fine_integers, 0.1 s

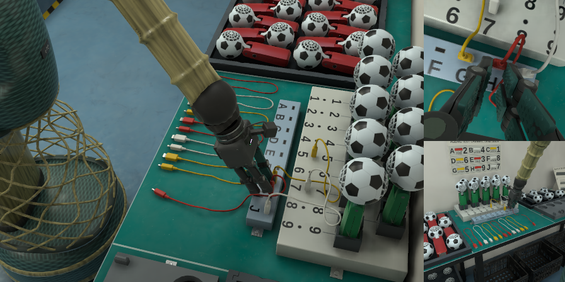R 809 -421 75, 40 -8 -91, -19 -98 0, 17. Camera 798 -1071 889, -9 68 -73, 100 8 -5
80862,-42110,7481,30172,-2896,6435,1676

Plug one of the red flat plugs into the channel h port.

80853,-42229,7013,30181,-2918,6441,2
